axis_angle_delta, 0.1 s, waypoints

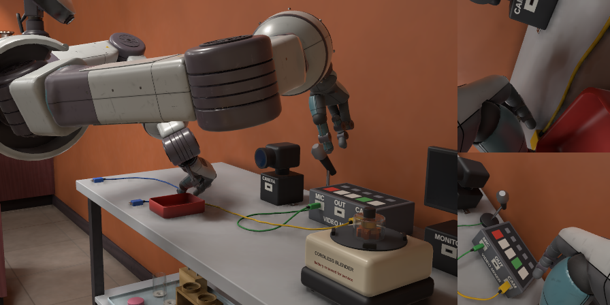R 690 -391 249, 7 -19 -98, 95 33 1, 30, tips 21 23 153, 22 93 154, 9 54 93. L 621 148 19, -5 64 -76, -99 -14 -6, 20, tips 20 -30 153, 23 -87 154, 9 -54 93. Base. Camera -203 -1279 462, 55 81 -19, 83 -56 0

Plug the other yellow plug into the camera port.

right position: -0.1 0.0 -0.1; rotation: 0.00 0.34 0.94 0.6; gripper: 3.0; thumb: 0.0 0.0 0.0; index: 0.0 0.0 0.0; middle: 0.0 0.0 0.0
left position: 0.0 0.0 -0.1; rotation: -0.52 -0.11 -0.85 0.8; gripper: 2.0; thumb: 0.2 -0.1 0.0; index: 0.0 0.0 0.0; middle: 0.0 0.0 0.0
base: 0.0 0.0 0.0
